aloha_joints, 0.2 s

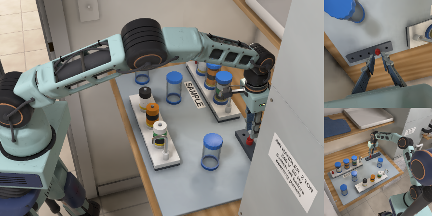R joints -1 59 29 64 -29 57 13, 674 181 102, 11 4 -99, -30 95 1, 26. Torso joints 424. Base. Camera 430 -692 989, -4 73 -68, 100 6 1
[-0.013, 1.025, 0.505, 1.123, -0.506, 0.989, 0.232, 0.19, 0.424, 0.000, 0.000, 0.000]

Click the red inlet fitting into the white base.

[-0.014, 1.024, 0.503, 1.124, -0.507, 0.984, 0.233, 0.19, 0.424, 0.000, 0.000, 0.000]
